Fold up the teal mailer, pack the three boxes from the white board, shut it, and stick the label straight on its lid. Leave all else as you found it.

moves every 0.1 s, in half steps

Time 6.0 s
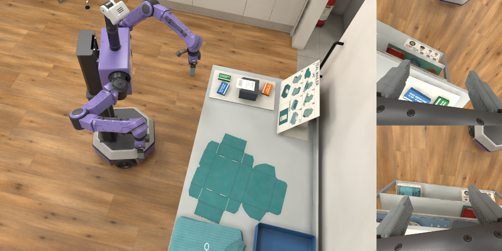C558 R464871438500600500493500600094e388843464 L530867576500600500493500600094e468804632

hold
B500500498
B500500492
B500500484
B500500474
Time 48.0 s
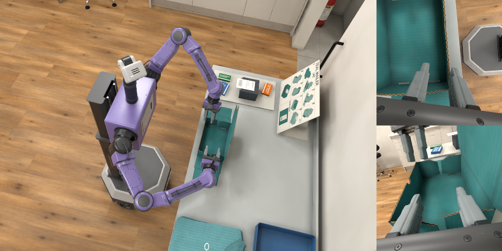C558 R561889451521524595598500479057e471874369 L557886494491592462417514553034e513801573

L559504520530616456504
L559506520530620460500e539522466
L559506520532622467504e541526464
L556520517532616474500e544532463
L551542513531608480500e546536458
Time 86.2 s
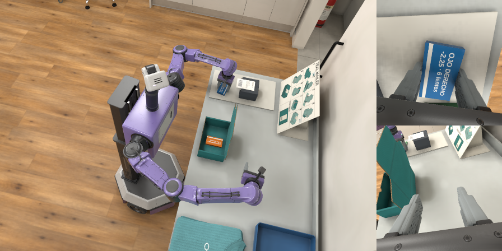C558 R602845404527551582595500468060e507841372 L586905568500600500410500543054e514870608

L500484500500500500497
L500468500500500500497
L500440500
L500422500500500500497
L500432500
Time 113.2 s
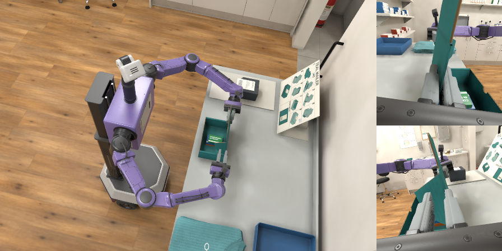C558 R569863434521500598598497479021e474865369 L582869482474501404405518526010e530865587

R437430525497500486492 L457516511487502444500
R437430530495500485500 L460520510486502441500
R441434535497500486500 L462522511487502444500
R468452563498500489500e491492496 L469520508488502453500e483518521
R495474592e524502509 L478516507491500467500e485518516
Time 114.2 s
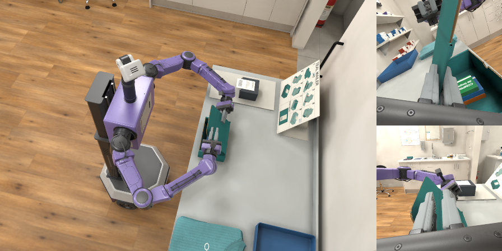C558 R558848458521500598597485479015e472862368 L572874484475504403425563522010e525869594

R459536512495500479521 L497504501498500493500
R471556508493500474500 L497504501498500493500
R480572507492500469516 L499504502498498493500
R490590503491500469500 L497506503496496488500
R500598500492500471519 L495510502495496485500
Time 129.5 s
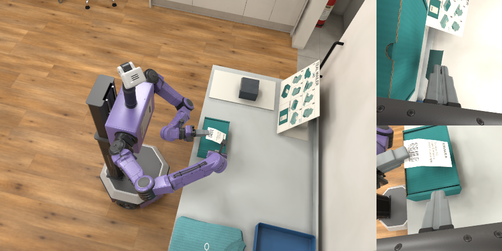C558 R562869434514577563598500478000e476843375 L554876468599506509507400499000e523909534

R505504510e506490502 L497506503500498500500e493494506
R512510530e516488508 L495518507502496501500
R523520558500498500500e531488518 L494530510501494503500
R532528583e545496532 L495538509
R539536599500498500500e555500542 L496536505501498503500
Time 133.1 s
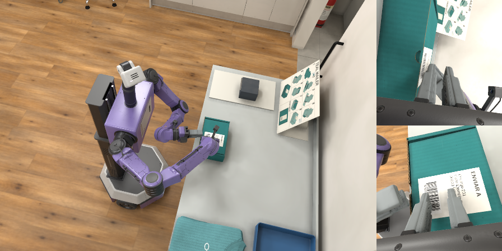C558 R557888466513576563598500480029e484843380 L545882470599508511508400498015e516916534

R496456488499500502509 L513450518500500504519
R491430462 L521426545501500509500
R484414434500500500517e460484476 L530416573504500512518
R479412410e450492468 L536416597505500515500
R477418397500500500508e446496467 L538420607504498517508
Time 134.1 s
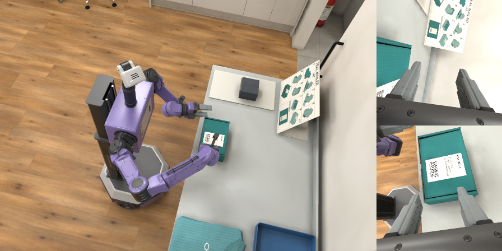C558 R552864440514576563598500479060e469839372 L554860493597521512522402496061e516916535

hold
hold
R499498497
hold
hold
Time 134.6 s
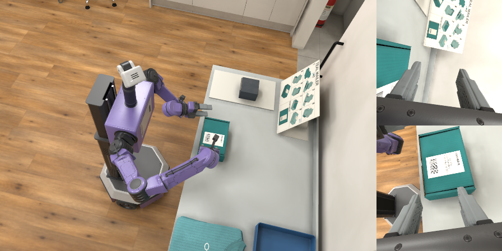C558 R551861436513576563598500479060e468839371 L554860494597521512522402496061e516916535

hold
hold
hold
hold
hold
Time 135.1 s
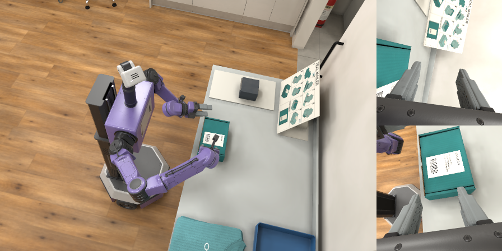C558 R551861436513576563598500479060e468839371 L554860494597521512522402496061e516916535

hold
hold
hold
hold
hold
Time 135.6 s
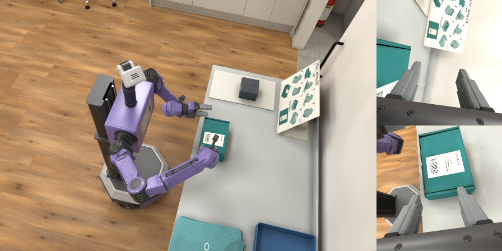C558 R551861436513576563598500479060e468839371 L554860494597521512522402496061e516916535

done
